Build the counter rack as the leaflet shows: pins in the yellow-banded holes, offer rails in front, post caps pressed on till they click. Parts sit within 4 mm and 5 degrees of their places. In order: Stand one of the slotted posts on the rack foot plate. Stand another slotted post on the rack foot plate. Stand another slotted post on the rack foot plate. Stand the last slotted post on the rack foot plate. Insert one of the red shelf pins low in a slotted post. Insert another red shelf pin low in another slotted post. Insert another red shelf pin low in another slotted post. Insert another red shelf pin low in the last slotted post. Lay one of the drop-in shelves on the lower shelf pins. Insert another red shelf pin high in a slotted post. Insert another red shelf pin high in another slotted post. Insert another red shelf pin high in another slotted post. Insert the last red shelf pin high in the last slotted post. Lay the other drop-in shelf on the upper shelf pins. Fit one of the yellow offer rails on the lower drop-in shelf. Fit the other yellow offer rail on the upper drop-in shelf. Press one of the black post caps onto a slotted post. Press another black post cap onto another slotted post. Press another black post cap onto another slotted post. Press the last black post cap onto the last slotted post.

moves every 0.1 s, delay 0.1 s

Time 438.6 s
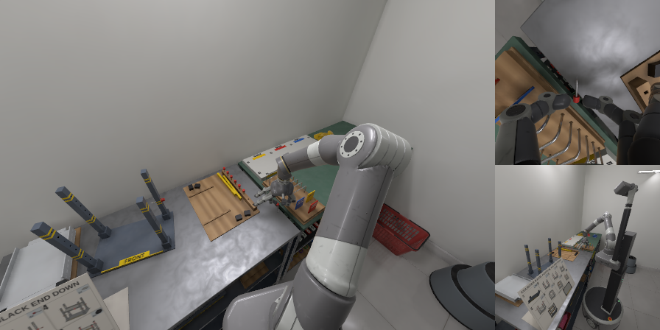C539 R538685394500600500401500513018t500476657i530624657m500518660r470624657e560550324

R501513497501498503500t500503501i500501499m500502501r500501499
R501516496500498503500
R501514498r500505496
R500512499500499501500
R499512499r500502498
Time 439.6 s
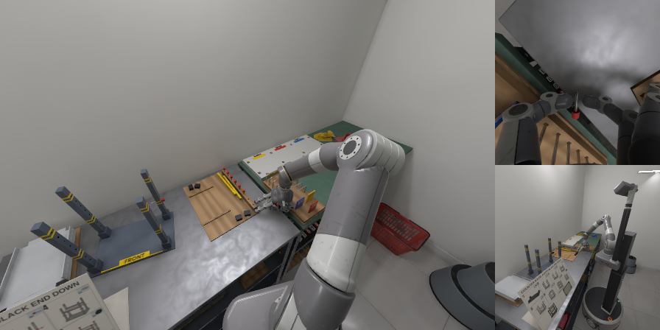C539 R538697393496600500401496510015t500480658i530623659m500518660r470624657e564556328

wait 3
R500501500
hold
R500501500
R500501500
hold
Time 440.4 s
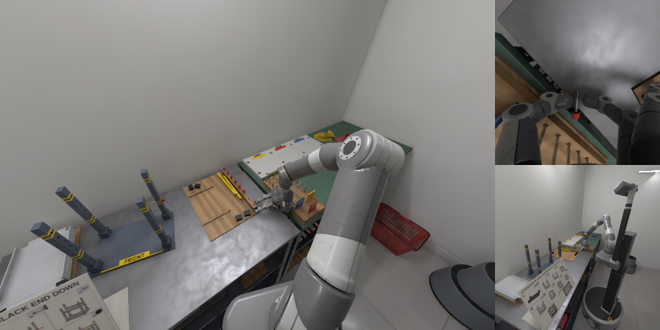C539 R538697393496600500401496510015t500480658i530623659m500518660r470624657e564557328

hold
R500503500
R500505500
hold
R500501500
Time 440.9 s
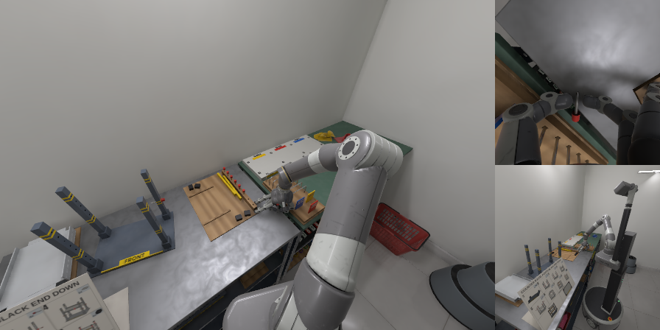C539 R538698393496600500401496510015t500480658i530623659m500518660r470624657e564557329

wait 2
R500501500
Rt500499500
Ri500502498
Rt500499500
R500501500t500499500i500503497
hold
Rt500504500m500496500
Rt500505500i500502498m500495500
Rm500495500
Rt500504501m500495500
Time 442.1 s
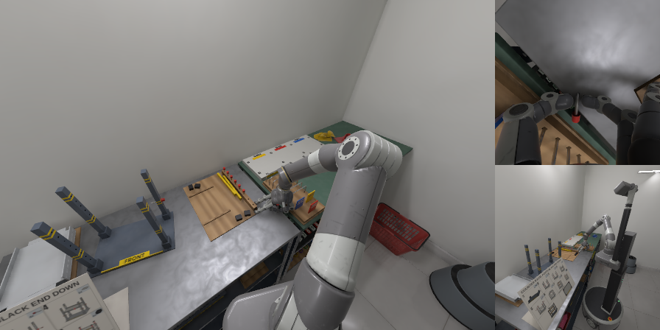C539 R538699393496600500401496510010t500482658i530623659m500515660r470624657e564558329

Rt500503501m500495500
Rt500503501m500495500
Rt500504500m500495500
R499502500t500504500
Rt500500499m500498499
